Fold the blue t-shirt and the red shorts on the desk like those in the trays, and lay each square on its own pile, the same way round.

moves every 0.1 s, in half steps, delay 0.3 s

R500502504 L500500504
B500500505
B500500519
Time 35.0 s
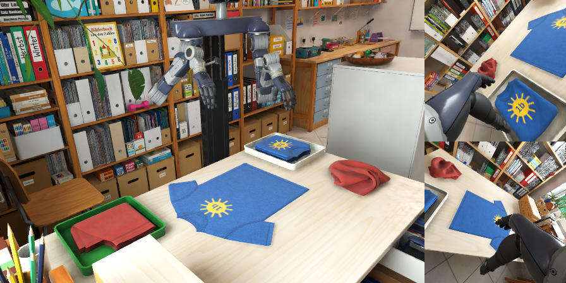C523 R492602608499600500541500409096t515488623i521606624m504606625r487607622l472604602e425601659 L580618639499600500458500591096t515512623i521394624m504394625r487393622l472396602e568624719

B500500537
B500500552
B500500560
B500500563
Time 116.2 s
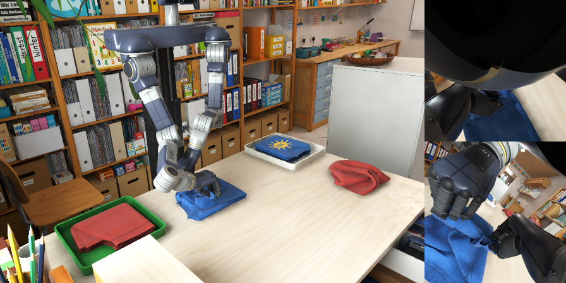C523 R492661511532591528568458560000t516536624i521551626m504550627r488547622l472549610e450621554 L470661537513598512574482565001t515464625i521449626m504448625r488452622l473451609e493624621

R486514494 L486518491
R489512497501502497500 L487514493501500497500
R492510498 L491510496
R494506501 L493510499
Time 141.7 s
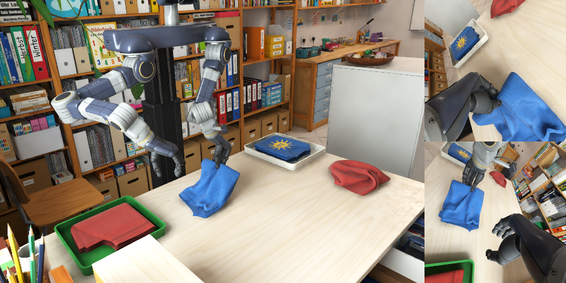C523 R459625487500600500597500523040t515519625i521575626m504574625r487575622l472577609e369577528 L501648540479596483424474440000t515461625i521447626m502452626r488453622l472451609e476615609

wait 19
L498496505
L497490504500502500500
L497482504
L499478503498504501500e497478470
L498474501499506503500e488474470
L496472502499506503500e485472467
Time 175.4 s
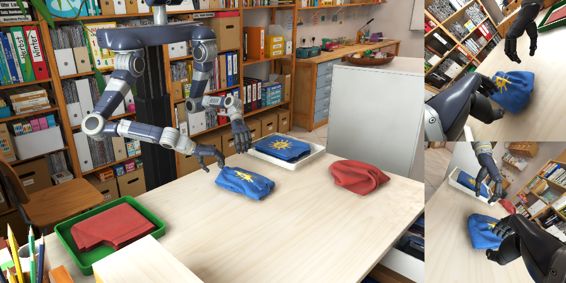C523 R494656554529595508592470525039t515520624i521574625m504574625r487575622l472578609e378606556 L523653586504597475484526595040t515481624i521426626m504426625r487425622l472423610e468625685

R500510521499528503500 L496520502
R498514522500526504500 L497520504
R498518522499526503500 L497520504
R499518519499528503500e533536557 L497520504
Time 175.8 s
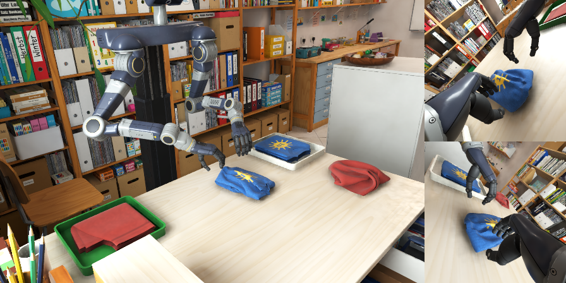C523 R495657557529596502595471506039t515520624i521574625m504574625r487575622l472578609e376611564 L523656586504597475484526595040t515481624i521426626m504425625r487425622l472423610e468625686

R501516518499526503500e535528545 L496520502
R501516518497522504500e535522531 L496520502
R500512513497518504500e534518521 L496516502
R498508510498514501500e531516515 L498510501
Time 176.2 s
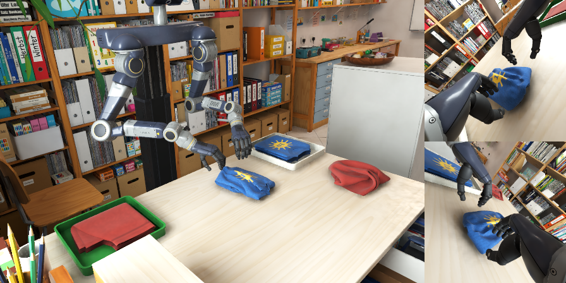C523 R496660561527596497595473486039t515520624i521574625m504574625r487575622l472578609e378619580 L523660586504597475484526595040t515481624i521426626m504425625r487425622l472423610e467625686

L499506503
R496502505
L497502504
hold
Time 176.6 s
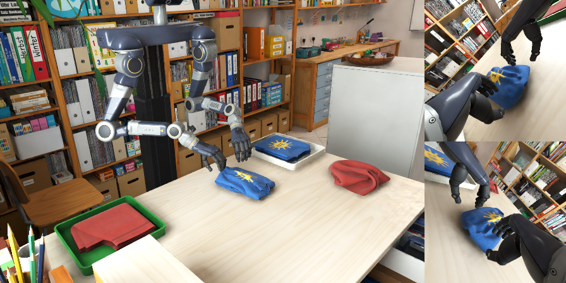C523 R497663563525597493593474473039t515520624i521574625m504574625r487575622l472578609e379621584 L523663585504597475484526595040t515481624i521426626m504425625r487425622l472423610e467625686

hold
hold
R496502502
hold
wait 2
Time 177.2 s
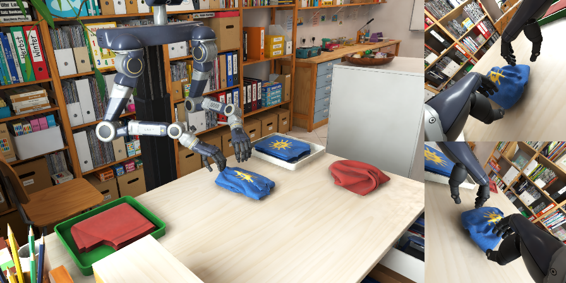C523 R497663563525597493593474473039t515520624i521574625m504574625r487575622l472578609e380621584 L523663586504597475484526595040t515481624i521426626m504425625r487425622l472423610e467625686

R497504504t500501500r500495500l500495500 L498506501t500495500i500504500m500504500r500505500l500503500
R497510504500502500500t500509499i500496500m500498500e529510498 L497512499
R499516503499504503500t500503500i500497500m500497500r500497500l500497500e530510497 L496516497500502500500t500497500i500502500m500501500l500503500
R499520503499504503500t500507499i500496500r500499500l501499500e531512499 L495520496t501488498i500507499m500502500
R500522504498504501500t501517496i500490498m500494499e530512502 L497522495503500501500t500497499i500503499m500501500
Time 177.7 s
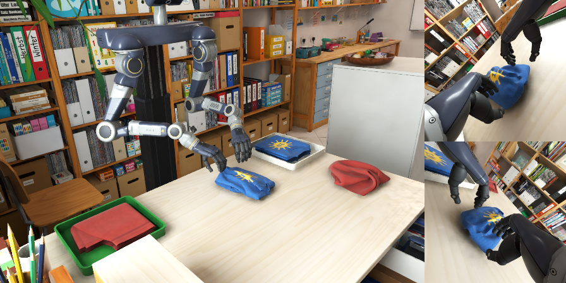C523 R498663563525597493593474473039t515520624i521574625m504574625r487572622l472575609e380621585 L523664585504597475484526595036t515478624i521428626m504428625r487427622l472425610e467625686

R498520505498504501500t500503500i500498500m500499500e530510500 L498522496t501491498i500506499m500503499
R497522504t500493501i500502500e528508497 L497522499t500506501i500497500m500501500
R497522504500500500500t499489502i500504501e528508497 L496522500
R495522503501500502500e527510499 L497524499502500499500i500496501
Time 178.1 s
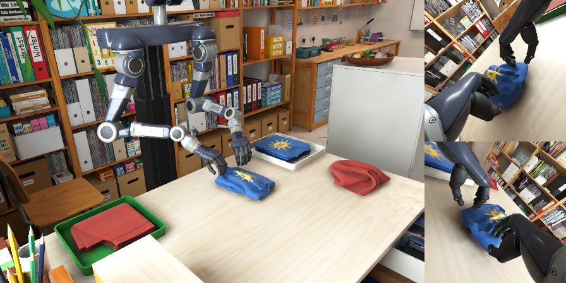C523 R499667562523597492592476470018t516534622i521566624m504569625r488570622l473573609e381622583 L523668584504597476484524596024t515471623i521433625m504430625r487430622l472427610e469625685

R496522505e528510501 L497522499
R496522505 L498524501
R496520505498500501500 L498522501501500502500
R493518504 L499518503
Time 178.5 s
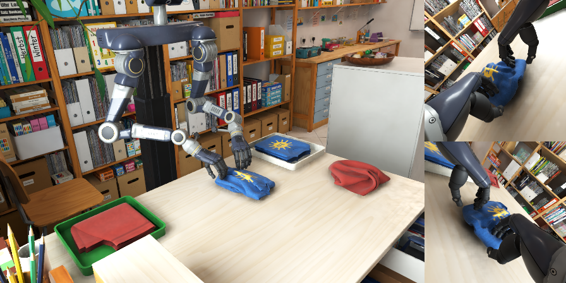C523 R499672562522597493592477469030t515524624i521570625m504570625r488570622l473573609e383622583 L523672583504597477484523596030t515476624i521430625m504430625r487430622l472427610e469626685

R494512506 L497514504
R494508506
L497508504
hold
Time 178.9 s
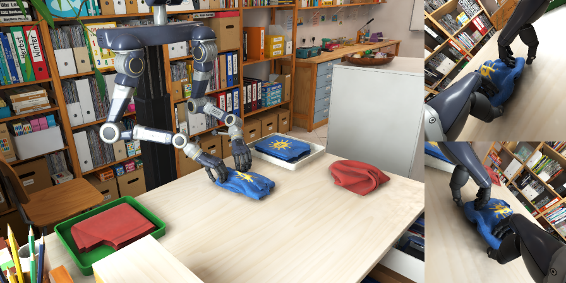C523 R499676562521597493593478469031t515524624i521570625m504570625r488570622l473573609e384623583 L523676583503597477484523596031t515476624i521430626m504430625r487430622l472427610e470626684

Rt501499501
Rm500499501 Lt499501501
Li500501500
Rt501504500i500496500m500496500r500496500l500496500 Lt499497501i500505500m500504501r500505500l500504500
Rt501505500i500495500m500494500r500495500l500495500 Lt500495500i500506500m500504500r500506500
Rt500505500i500495500m500494500r500495500l500495500 Lt500494500i500506500m500505500r500506500l500505500
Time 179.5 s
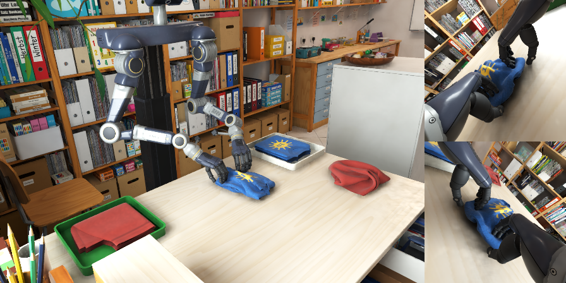C523 R499676562521597493592477469030t515524624i521570625m504570625r488570622l473573609e384623583 L523676583503597477484523596031t515476624i521430626m504430625r487430622l472427610e470626684

Rt500505500i500495500m500494500r500495500l500495500 Lt500494500i500506500m500506500r500506500l500506500
Rt500504500i500495500m500493499r500495500l500495500 L496508502t500495500i500507500r500506500l500506500
Rt500504500i500495500m500493499r500495500l500495500 Lt499495500i500507500m500505500r500506500l501506499
Rt500505500i500494500m500494499r500495500l500495500 Lt500494499i500508499m500506499r500506500l501507499
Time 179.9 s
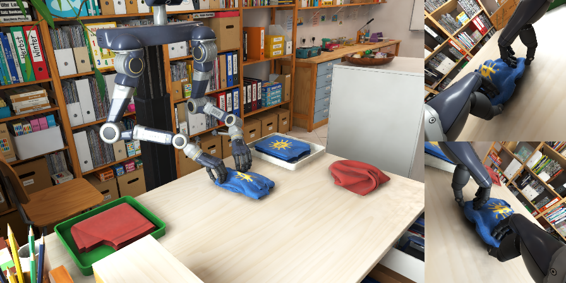C523 R499676562522597493592477469020t515529624i521565625m504565626r488565622l473567609e384623583 L523676583503597478484523596021t515471625i521435626m504435625r487436622l472432610e471626684

Rt500505500i500494500m500494500r500495500l500495500 Lt500494500i500509499m500506500r500506499
Rt500505500i500494500m500494500r500494500l500495500 Lt500494500i500509499m500506500r500506499l500504500
Rt500506499i500493499m500493499r500494500l500495500 Lt500494500i500503499m500506500r500506500l500504500
Rt500506500i500492499m500493499r500494500l500495500 Lt500492499m500507499r500505500l500504500
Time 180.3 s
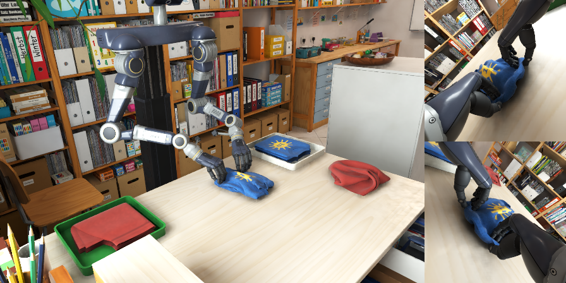C523 R500676562522597493592477469010t515534625i521559626m504559626r488559622l473561609e384623583 L523676582503597477484523596009t515465625i521441627m504442625r487444622l473441609e471626684

Rt500506500i500492499m500498499r500494500l500495500 Lt500490499m500507499r500505500l500504500
Rt500503499m500497498r500494499l500494500 Lt500494499m500508499l500504500
Rt501516494i499490496m501492497 Lt501484494i499511497m501506497l500505500
Rt502528488i498484493m501489496 Lt503471488i498518494m501509495
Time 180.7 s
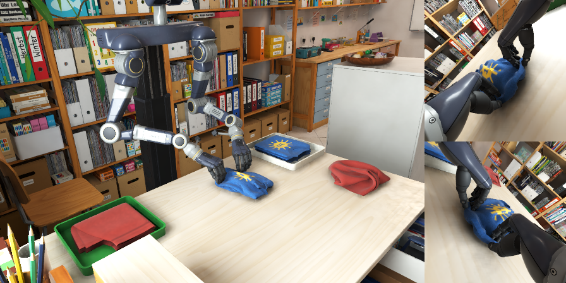C523 R500676562522597493592477470003t515536626i521554627m503555627r487552622l472554609e384623583 L523676583504597477484523596003t515463626i522442626m504447627r487451622l473446609e471626684

Rt504537483i497479491m501488495 Lt504463481i498522491m501512493
Rt504536482m501488494
Lm502511494
Rt504537482m501488494 Lt504464482
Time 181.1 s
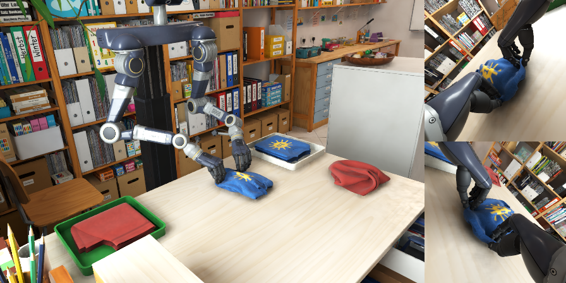C523 R500676562522597493592477470001t516537625i523552626m504554626r487548622l472549609e384623583 L523676583504597477484523596000t515461626i520446626m503448627r487453622l472451609e470626684

hold
L496510505
hold
hold
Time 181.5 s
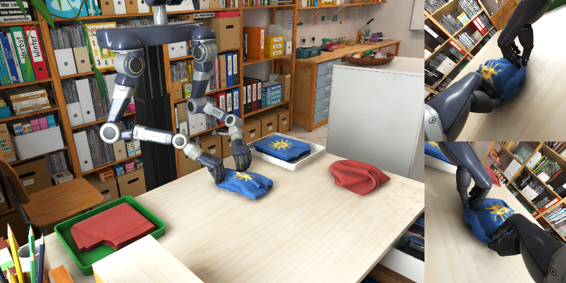C523 R500676562522597493592477470001t515537625i522552626m504553626r487548622l472549609e384623583 L523676583504597477484523596000t515460625i521445626m503450626r487453622l472451609e470626684

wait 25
R489502501 L498504505502500499500
R488498499500504500500 L499500507500498500500
R486490499499506498500 L503492510497494499500
R484482500498506496500 L506482511497492499500
R486476499496506497500 L506476511497492499500
R488474499496506497500 L503474510496494500500
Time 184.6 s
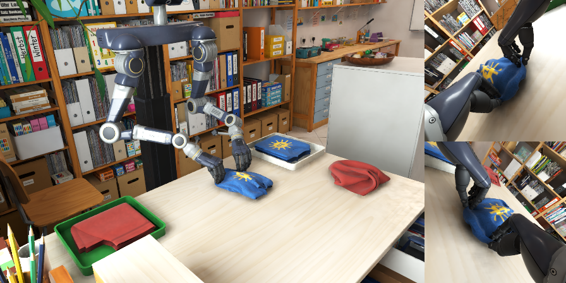C523 R499675562522597493592477469000t515537625i522552626m503553626r487548622l472549609e383623583 L523676583504597477483523596000t516460625i521445626m504450626r487453622l472451609e470626684

R491472500498504496500e511502492 L502474508495494498500
R492474502498504496500e512500484 L502474504496494497500
R494474501496504497500e515500481 L501476502497496499500
R496474500496504497500e516500480 L504474503497496499500
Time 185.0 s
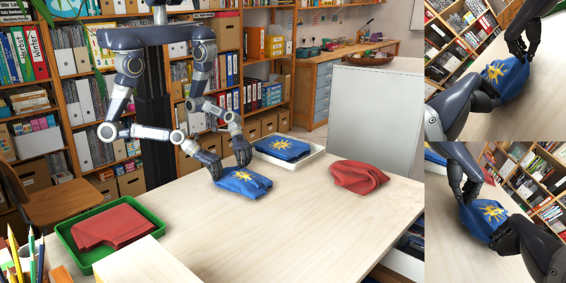C523 R498670560524597491590475465000t515537625i522552626m503553626r487548622l472549609e381622584 L525671585505597475478526594000t515459625i521445626m504450626r487453622l472451609e468625686

R497474499498502496500 L505474502496496500500
R496476497498502496500 L504474500495496498500
R498474496498502496500 L504474500
R498474496496502497500 L504474498497498499500
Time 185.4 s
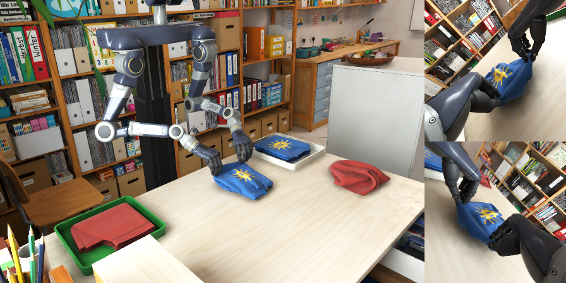C523 R497665560526596489589472463000t515537625i522552626m503553626r487547621l472549609e379620580 L525665585507596473475528593000t515459625i521445626m504450626r487453622l472451609e466624687

R498474496496502497500 L507474496497498499500
R500474496498502496500 L507474496497498499500
R502476495498502496500 L507476496496498497500
R500478496496500497500 L506478494
